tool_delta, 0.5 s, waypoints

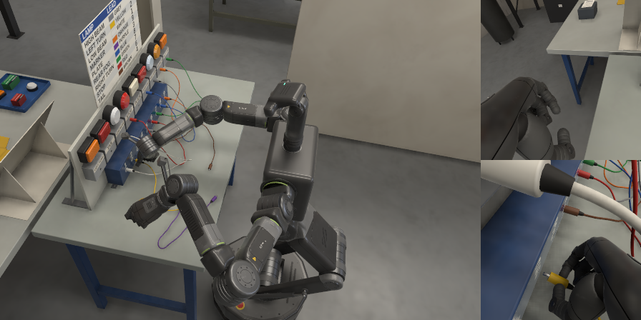R -346 1266 1126, -40 91 -11, 23 21 95, 2, tips 18 34 106, 18 57 107, 7 45 63, -10 43 55, -22 42 50. L -228 1020 690, -17 94 30, 87 0 49, 12, tips 17 -28 106, 18 -66 107, 7 -44 74, -10 -40 66, -22 -39 60. Base. Camera 1299, 6 73 68, 100 -8 0

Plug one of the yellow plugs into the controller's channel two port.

R510500504500500500498t502510495i502489493m500500500r500500500l501499500 L500501499500500500501t500501500i500499500m500500500r500500500l500500500 B500500500
